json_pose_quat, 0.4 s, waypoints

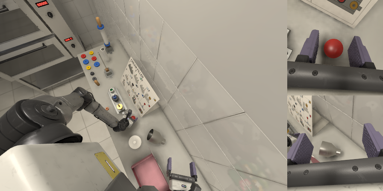R 251 -155 394, 77 54 -35, 57 -82 0, 94. L 265 229 54, 70 3 -71, 5 -100 0, 56. Base. Head 45 69. Camera 200 40 1010, 26 26 -93, 71 -71 0
{"right": {"position": [0.251, -0.155, 0.394], "rotation": [0.171, -0.783, -0.246, -0.545], "gripper": 0.094}, "left": {"position": [0.265, 0.229, 0.054], "rotation": [0.008, -0.924, -0.022, -0.381], "gripper": 0.056}, "base": [0.000, 0.000, 0.000], "head": [0.784, 1.200]}

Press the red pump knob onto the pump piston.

{"right": {"position": [0.251, -0.155, 0.395]}, "left": {"position": [0.265, 0.229, 0.028], "rotation": [0.009, -0.925, -0.023, -0.380]}, "head": [0.782, 1.200]}
